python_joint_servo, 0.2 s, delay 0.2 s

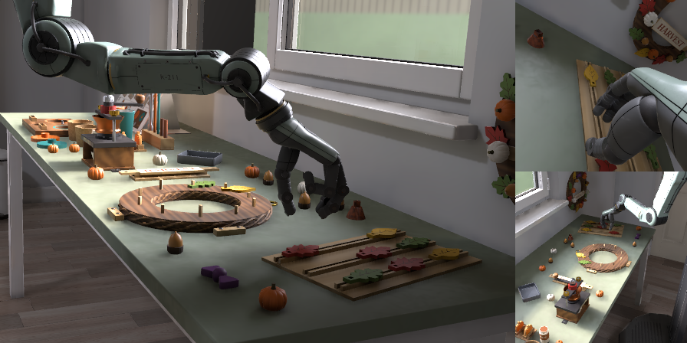R joints 60 13 80 16 -59 -26, 428 -466 79, 1 1 -100, 79 -61 0, 37, tips 20 28 148, 31 84 150, 8 84 150, -13 48 79. Torso joints 762. Base. Camera -477 -1233 380, 70 69 -20, 71 -70 5
arm.servo_j([1.043, 0.230, 1.391, 0.275, -1.031, -0.451])
arm.gripper.move(0.037)
arm.move_thumb(0.020, 0.028, 0.148)
arm.move_index(0.031, 0.084, 0.150)
arm.move_middle(0.008, 0.084, 0.150)
arm.move_ring(-0.013, 0.048, 0.079)
torso.move(0.762)
base.move(0.000, 0.000, 0.000)

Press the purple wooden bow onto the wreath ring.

arm.servo_j([1.312, 0.250, 1.363, 0.503, -1.195, -0.932])
arm.gripper.move(0.038)
arm.move_thumb(0.020, 0.027, 0.149)
arm.move_middle(0.008, 0.085, 0.150)
arm.move_ring(-0.013, 0.048, 0.080)
